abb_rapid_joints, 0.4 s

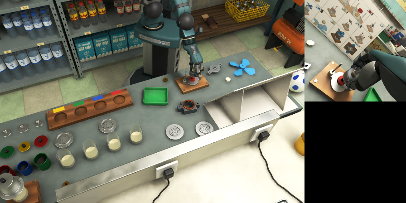R joints -46 7 118 18 0, 397 376 907, 0 0 -100, 69 73 0, 33, tips 15 22 124, 24 70 126, 6 71 125. Torso joints 470. Base. Camera 1288 557 1784, -56 -26 -79, -41 91 0
MoveAbsJ [-46.4,7.1,117.8,18.1,-0.1], vmax, fine, tool0;
g_MoveTo 33.1;
Set_thumb [15.2,22.4,124.5];
Set_index [24.1,70.1,125.6];
Set_middle [6.0,70.8,125.4];
Set_torso [470.5];
Set_base [0.0,0.0,0.0];

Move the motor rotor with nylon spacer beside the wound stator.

MoveAbsJ [-41.6,17.0,100.5,25.5,0.1], vmax, fine, tool0;
g_MoveTo 18.1;
Set_thumb [16.7,41.8,119.8];
Set_index [23.0,60.8,123.2];
Set_middle [5.5,61.0,122.2];
